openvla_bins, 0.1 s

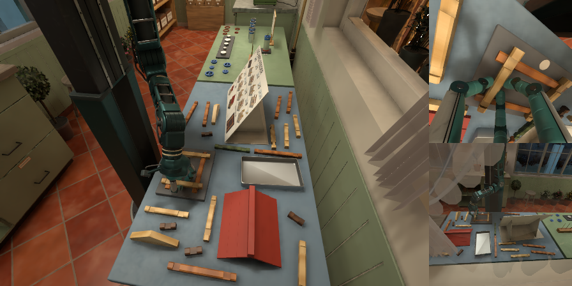R -117 134 751, 8 58 81, 18 -81 56, 19, tips 0 -23 152, 12 7 152, -14 8 152. Base. Camera 666, -3 -70 -71

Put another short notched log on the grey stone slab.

128 128 129 128 128 128 7 128 128 128 128 128 128 128 128 128 128 128 128
